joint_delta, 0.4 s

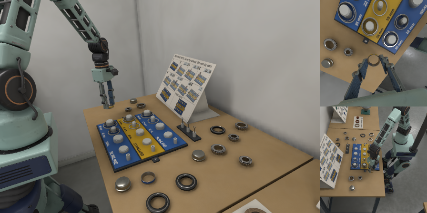R joints -50 28 -3 113 3 39 90, 335 329 79, 0 1 -100, -71 -70 -1, 44. Torso joints 392. Base. Camera 188 -591 435, 39 83 -40, 89 -45 -6

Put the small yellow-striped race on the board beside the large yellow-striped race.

R609466487560504477375492 B500500500
